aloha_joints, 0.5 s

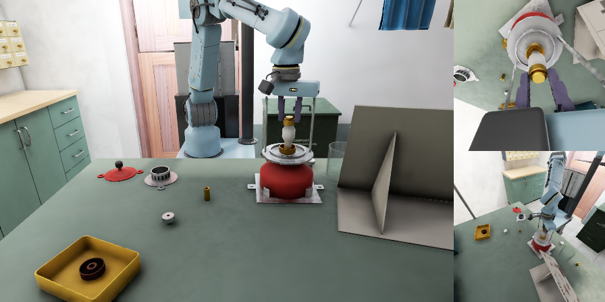R joints -19 21 20 90 -31 83 -143, 475 272 202, 1 0 -100, 35 93 1, 28. Torso joints 391. Base. Camera 1184 180 405, -92 -7 -39, -6 100 -3
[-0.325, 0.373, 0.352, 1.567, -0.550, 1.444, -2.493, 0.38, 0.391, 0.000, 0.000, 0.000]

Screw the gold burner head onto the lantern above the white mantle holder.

[-0.469, 0.356, 0.187, 1.575, -0.477, 1.430, -1.545, 0.23, 0.391, 0.000, 0.000, 0.000]
